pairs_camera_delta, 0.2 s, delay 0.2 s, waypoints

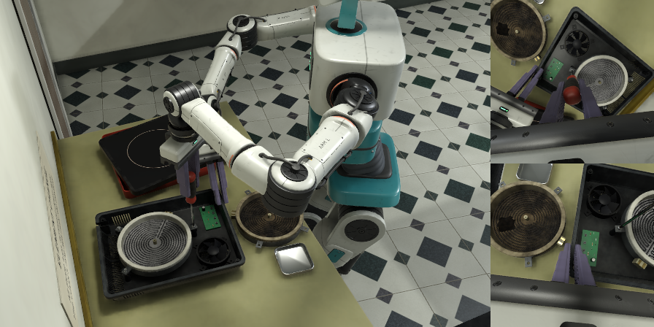R -66 98 1341, 16 96 24, -95 22 -24, 9. L -134 56 1175, -2 73 68, -50 59 -64, 27. Base. Camera 1035, 0 -74 -68

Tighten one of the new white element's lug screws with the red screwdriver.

R: position x=+0 y=+0 z=+0 rotation rx=+0.3 ry=-0.1 rz=-0.1 grip=-2 | L: position x=+1 y=-3 z=-5 rotation rx=-0.5 ry=-20.9 rz=-20.6 grip=-27 | base forward=+0 left=+0 turn_left=+0.0
